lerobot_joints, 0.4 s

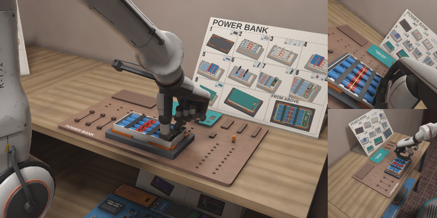R joints 18 -3 132 13 17 -27, 540 -113 43, 0 -1 -100, 99 -17 0, 10, tips 25 44 155, 25 88 157, 9 63 91, -14 60 82, -31 59 74. Torso joints 386. Camera -298 -366 527, 86 29 -43, 34 -94 4
{"j1.pos": 17.6, "j2.pos": -3.4, "j3.pos": 132.2, "j4.pos": 12.6, "j5.pos": 17.4, "j6.pos": -27.5, "grip.pos": 7, "thumb_x.pos": 24.5, "thumb_y.pos": 44.4, "thumb_z.pos": 154.6, "index_x.pos": 25.0, "index_y.pos": 87.7, "index_z.pos": 157.1, "middle_x.pos": 8.8, "middle_y.pos": 63.4, "middle_z.pos": 91.4, "ring_x.pos": -14.1, "ring_y.pos": 59.6, "ring_z.pos": 81.8, "little_x.pos": -30.7, "little_y.pos": 58.6, "little_z.pos": 74.1, "t1.pos": 385.5}

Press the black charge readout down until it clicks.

{"j1.pos": 17.6, "j2.pos": -3.4, "j3.pos": 132.2, "j4.pos": 12.7, "j5.pos": 17.4, "j6.pos": -27.5, "grip.pos": 10, "thumb_x.pos": 24.5, "thumb_y.pos": 41.4, "thumb_z.pos": 154.6, "index_x.pos": 25.0, "index_y.pos": 91.2, "index_z.pos": 156.9, "middle_x.pos": 8.8, "middle_y.pos": 62.4, "middle_z.pos": 99.4, "ring_x.pos": -14.1, "ring_y.pos": 56.6, "ring_z.pos": 86.8, "little_x.pos": -29.7, "little_y.pos": 55.6, "little_z.pos": 78.1, "t1.pos": 385.5}
